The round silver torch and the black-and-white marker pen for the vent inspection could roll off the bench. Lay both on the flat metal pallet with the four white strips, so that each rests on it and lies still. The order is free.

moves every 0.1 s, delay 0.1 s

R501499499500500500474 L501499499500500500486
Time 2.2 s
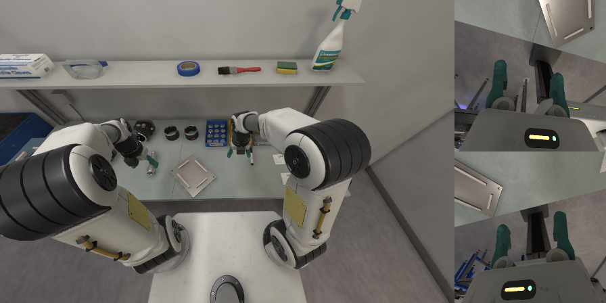C554 R514640345500600500600500501072e536546282 L418633328500600500600500502072e451543267

R503503502 L498504503
R507510508501500500500 L493512510501499500500
R511518516 L487521519502498501500
R514524522502501500500 L482528526503497501500
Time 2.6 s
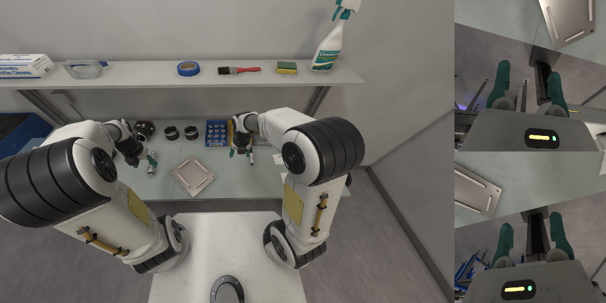C554 R515642348500600500600500502049e535547285 L416636331500600500600500503058e449544271

R516528525 L479532530504497501500
R517530526502501500500 L478534531504497501500
R518530526502501500500 L478534531504497501500
R519531526503501500500 L478534530505497501500
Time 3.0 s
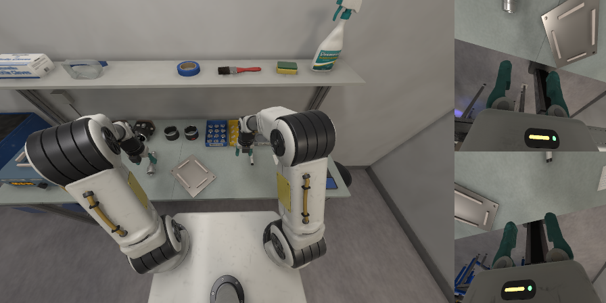C554 R523656359500600502600500500046e534554298 L407651345500600504600500507058e439551289

R519531527 L478534531505497501500
R518531528503501500500 L478534531505497501500
R518531528 L478534532504497501500
R518530527503501501500 L479534532504497501500
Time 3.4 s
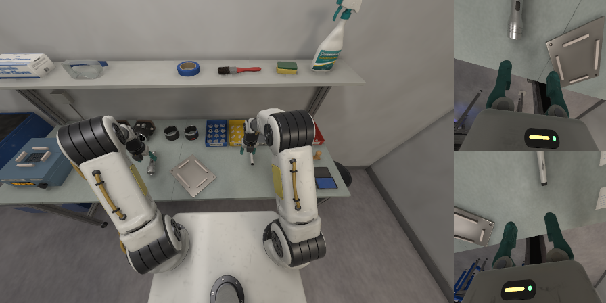C554 R530669371501600504600499499046e535564310 L398666358499600509599500511058e431563302

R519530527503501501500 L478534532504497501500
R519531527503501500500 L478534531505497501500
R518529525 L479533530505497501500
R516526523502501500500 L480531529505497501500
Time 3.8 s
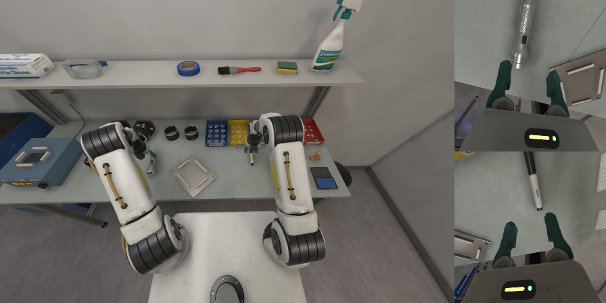C554 R537682382501600506600500498046e538577320 L389680371498599513599500515058e424580311

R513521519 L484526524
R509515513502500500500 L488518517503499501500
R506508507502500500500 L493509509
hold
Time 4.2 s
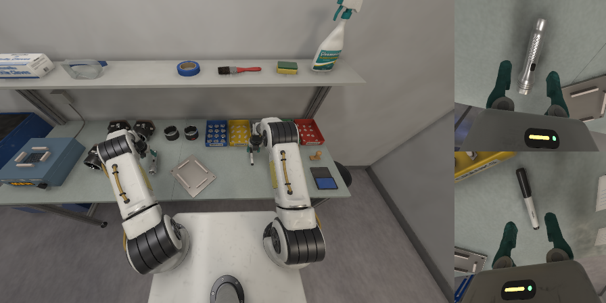C554 R541688387501600508600500497046e540584323 L384689378498599516598500517058e421591315

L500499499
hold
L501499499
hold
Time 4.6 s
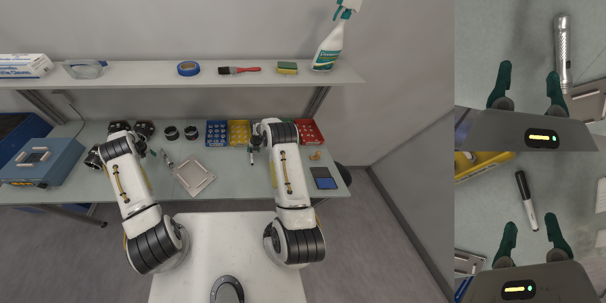C554 R541689388501600509600500497046e540585324 L383689379497598517598500517058e420593315

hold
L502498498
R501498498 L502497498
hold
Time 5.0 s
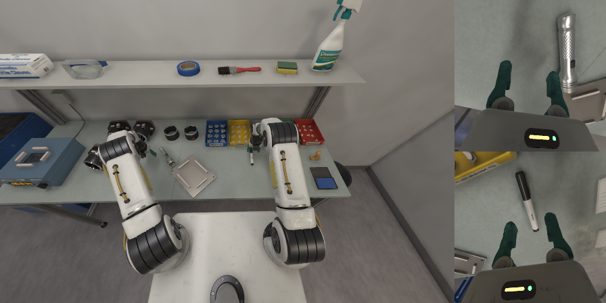C554 R541689388501600509600500497046e540585324 L383689379497598517598500517058e421593315

hold
hold
R501504500 L507499503500496500500
R501509500 L515500508500491500500
R501514501 L522500513500487500500
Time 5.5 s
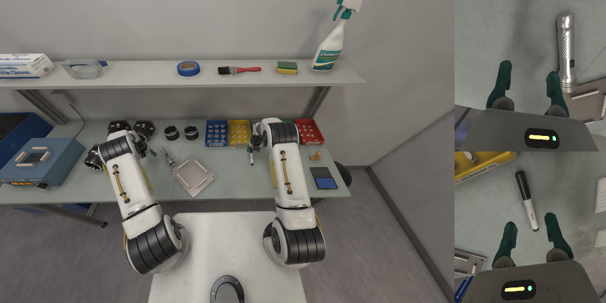C554 R541690388501600508600500497046e540587324 L385689380497598517598500521058e423593317

R501517501 L527501516500484500500
R500519501 L529502517500482500500
R500520501501499500500 L528505517500482500500
R500519501 L522513515500482500500
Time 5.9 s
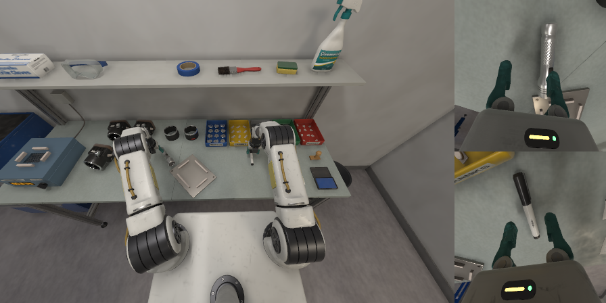C554 R541696389501600508600500497046e540591326 L394690386493599516592500540058e429594320

R501516500 L514522512501483500500
R501512500 L506528508501487501500
R500508500 L500528505501493501500
R500506499 L498523502
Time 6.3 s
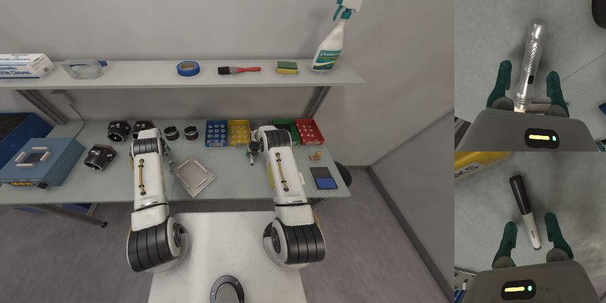C554 R541703390501600509600500498046e540597327 L400698391490599514580500560058e434604324

R500504499 L498515500
L500507499500500500500
hold
hold
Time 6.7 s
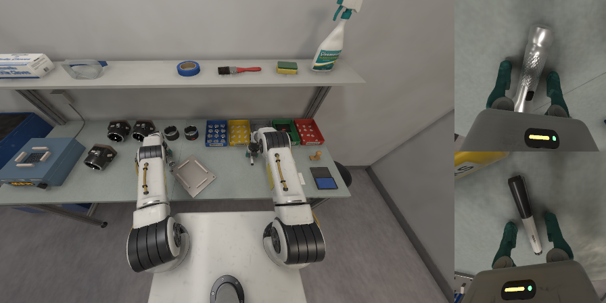C554 R541705390501600509600500498046e540599328 L400705392489599513579500562058e434613324

hold
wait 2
L499498498
hold
hold
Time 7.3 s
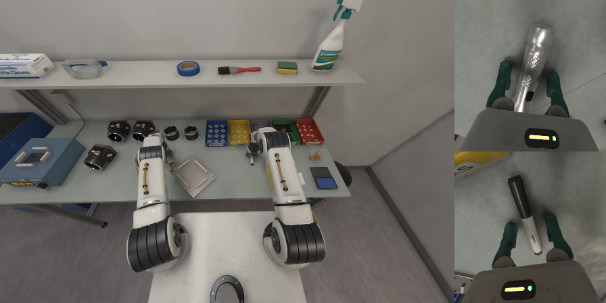C554 R541705390501600509600500498046e540599328 L399705392489599513579500562058e434613324

hold
R501499499500500500460 L501499499500500500460
R501499499500500500460 L501499499500500500460
R501499499500500501460 L501498498501500500460
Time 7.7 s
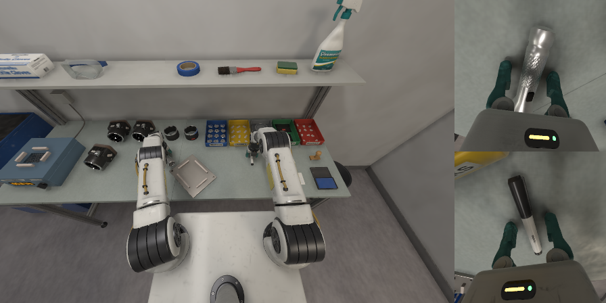C554 R541705390501600509600500498046e540599328 L399705392489599513579500562058e434614324

hold
L501498498500500500460
R501499498500500500470 L501499499500500500490
L500499499500500500490
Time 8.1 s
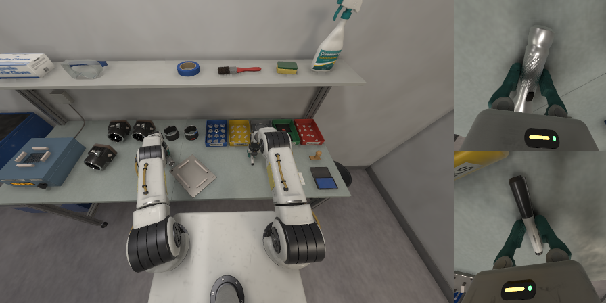C554 R541705390500600509600500498015e541599328 L399705392489598514579500562026e434613324

R500499499 L501499498500500500490
R500493499 L501497498
R500480497 L501496498
R493468494500497500500 L501493498
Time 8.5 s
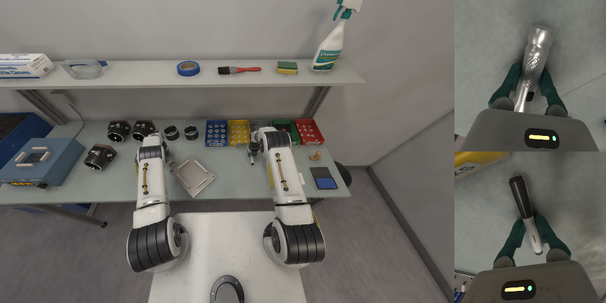C554 R541704389500600509600500498015e541599327 L399705392489598514579500562026e434613324

R481463489500492500500 L502491497
R466469485499488500500 L502490497
R454481483499486500500 L502489497
R447493482499486499500 L502488497
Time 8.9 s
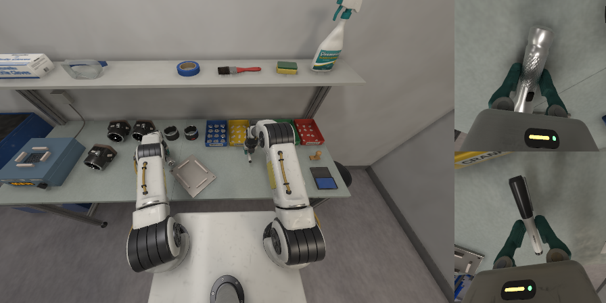C554 R531691385499600509600500510015e538586324 L399702392489598514579500562026e434610324

R445498482499486500500 L502488497
R445499482500486500500 L502487497500498500500
R446499482500487500500 L502486497500497500500
R446499481500486500500 L503487497500496500500
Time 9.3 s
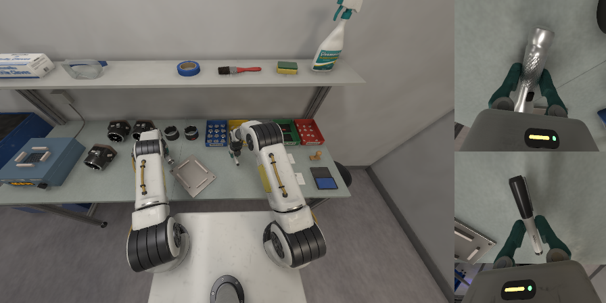C554 R509691379498600508596500529015e528583321 L400698391489598514578500563026e435605324

R446499481500486501500 L502487497499496500500
R447499482500486501500 L502488498499496500500
R446499482500487501500 L502489498500497500500
R446499482500487500500 L502491498500497500500
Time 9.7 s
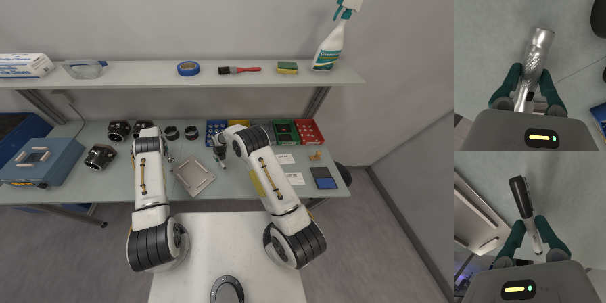C554 R487690372496600507588500547015e518585317 L400694391488598513574500567026e436601324

R447499482501487500500 L502491498
R448500482501486501500 L502492498500498500500
R450500483500487501500 L502493499500498500500
R459503486500489501500 L502494500
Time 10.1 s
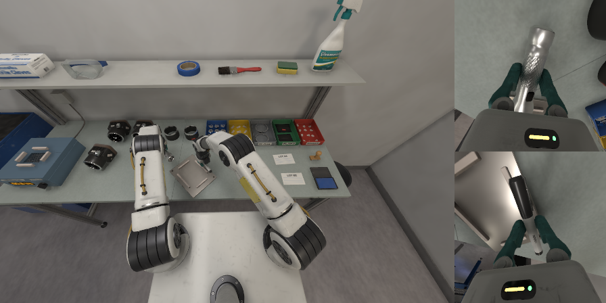C554 R465691365495600506578500563015e508589314 L401691391488598513572500569026e437598324

R473507491501492501500 L502496501500499500500
R487508495501495501500
R496504497 L501498499
hold
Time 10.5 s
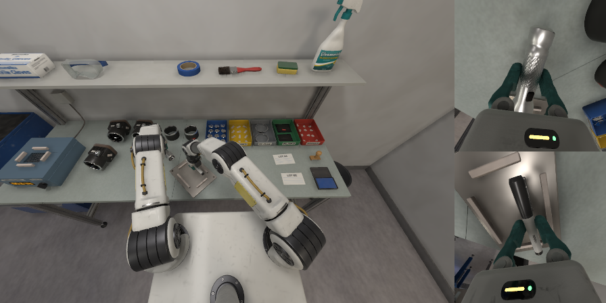C554 R454694362494600506571500570015e503596312 L401691391488598513571500570026e438598324

hold
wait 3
L502498499
hold
L502498498
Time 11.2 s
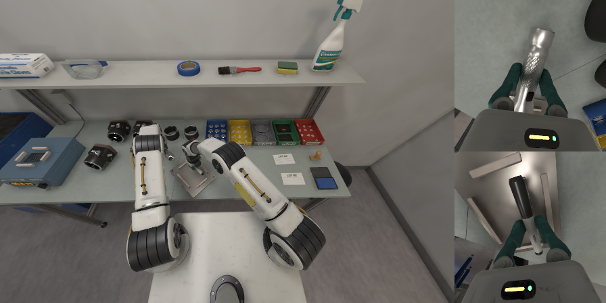C554 R454694362494600506571500570015e502596312 L401691391488598513571500570026e438598324

hold
hold
hold
R501506498
R500514498
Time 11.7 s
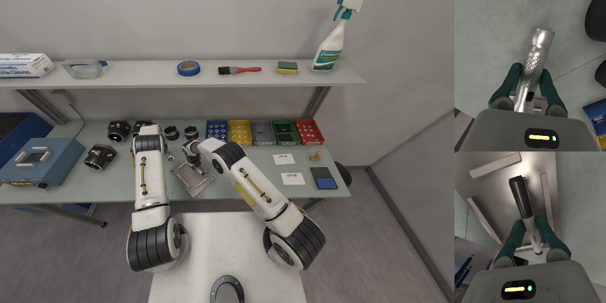C554 R454694362494600506571500570015e502596312 L401691391488598513571500570026e438598324

R500518498
R501517499
R501513499
R501509498
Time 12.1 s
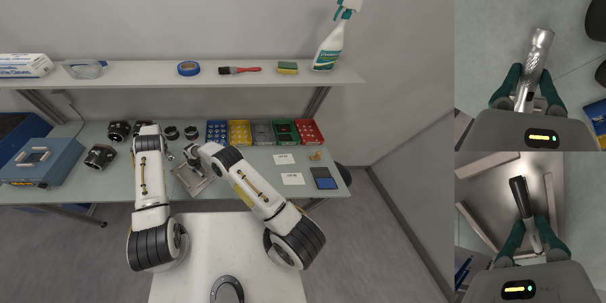C554 R454701362494600506571500570015e501602312 L401691391488598513571500570026e438598324

R501504498
hold
hold
R501499499500499500515
R501499499500499500513
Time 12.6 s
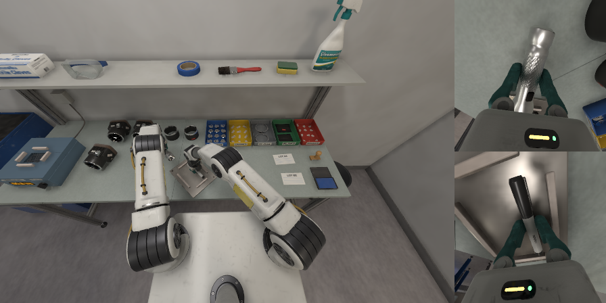C554 R454703362494600506571500570015e501604313 L401691391488598513571500570026e438598324

R501499499500500500500
hold
R502495499
R502487498
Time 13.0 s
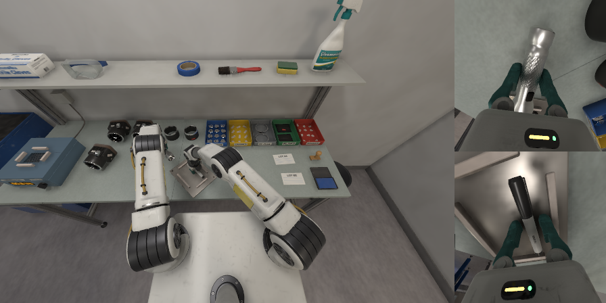C554 R454703362494600506571500571028e501604312 L401691391488598513571500570026e438598324

R504475498
R506463499
R513457504 L506498495
R522457512 L515498488
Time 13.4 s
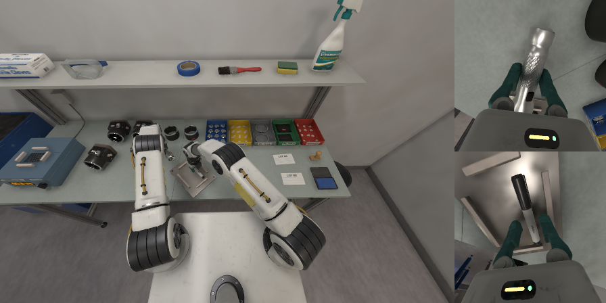C554 R455694362494600507571500571028e503596312 L401691391488598513571500570026e438598324

R531462519 L525497480501500501500
R537468525 L533497473501499502500
R539472527 L538497468501499502500
R537475527 L540498466501500501500
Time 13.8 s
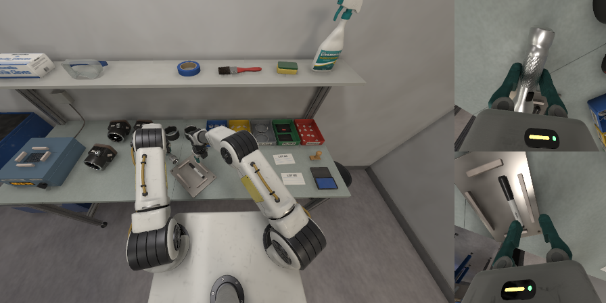C554 R466679369493600507571500571028e511584313 L410691384486598514571500570026e444589323

R531479522 L541499465501500501500
R523485516 L541499466501500501500
R514490509 L541500466501500502500
R507495503 L541503466501500502500
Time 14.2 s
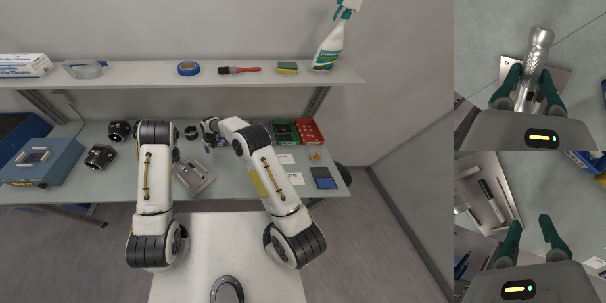C554 R478671379494600506571500571028e518581316 L425690371484597517571500571026e454577319

L534511471
L523521481
L512525490500500500500
R500500500 L505520496
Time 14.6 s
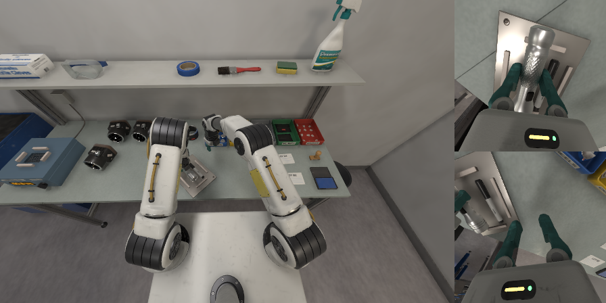C554 R479670380494600506571500571028e518581317 L438697360482597518571500571026e464578319

L501511498
L501503498
L501500498
hold
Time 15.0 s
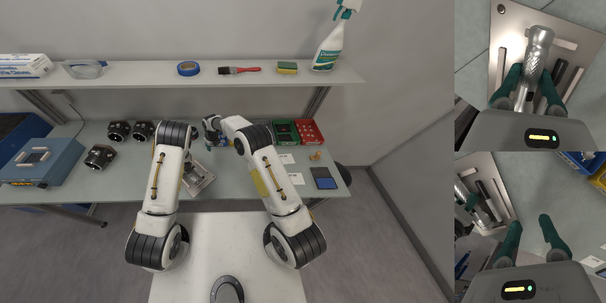C554 R479670380494600506571500571028e518581316 L439701359482597518571500571026e464580319

hold
hold
hold
R500499499
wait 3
L500501499500500500514
hold
hold
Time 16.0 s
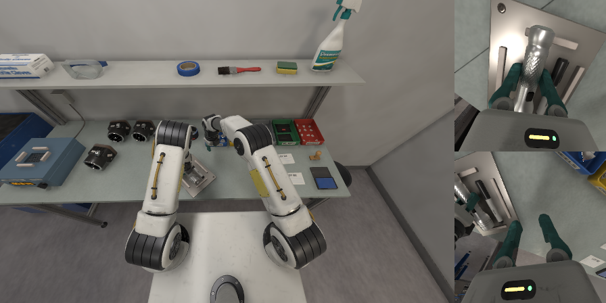C554 R479670380494600506571500571028e518581317 L439701359482597518571500571026e464580320

R500499499
hold
hold
L502495498
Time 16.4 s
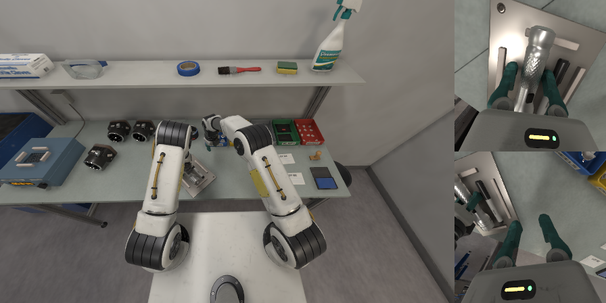C554 R479670380494600506571500571028e518581316 L439702359482597518571500571040e464580320

L503489497
L504479496
L505470494
L503461492
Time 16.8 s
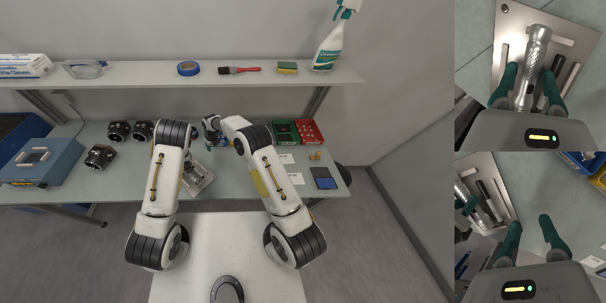C554 R479670380494600506571500571028e518581316 L440696358482597518571500571040e464577318

L499455490
L493455490
L489458491
L488466493
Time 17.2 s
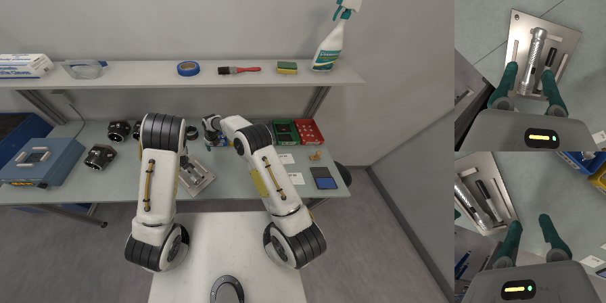C554 R479670380494600506571500571028e518581317 L438677354482597519571500570040e465561305

L490474494
L494485496
L498493498
hold
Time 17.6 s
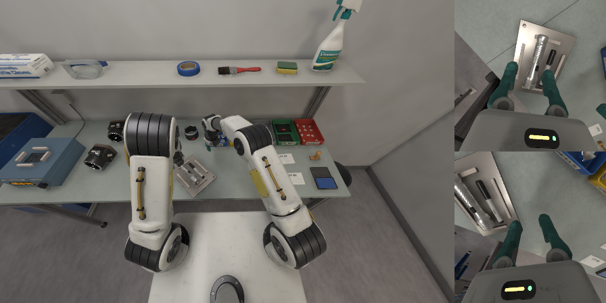C554 R479670380494600506571500571028e518581317 L435670353482597518571500571040e464557300

hold
hold
hold
hold
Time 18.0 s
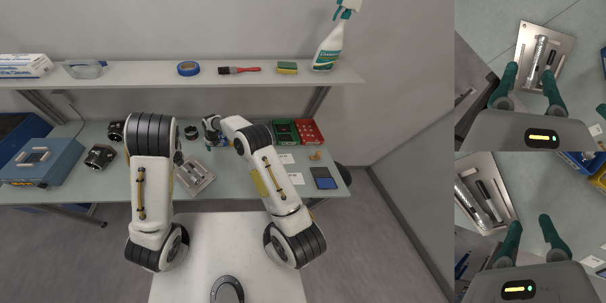C554 R479670380494600506571500571028e518581316 L435670353482597518571500571040e464557300

hold
hold
hold
hold
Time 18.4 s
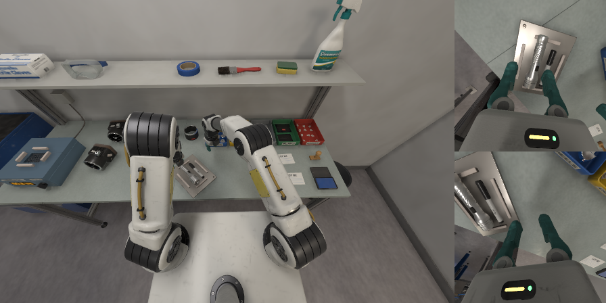C554 R479670380494600506571500571028e518581316 L435670353482597518571500571040e464557300

done
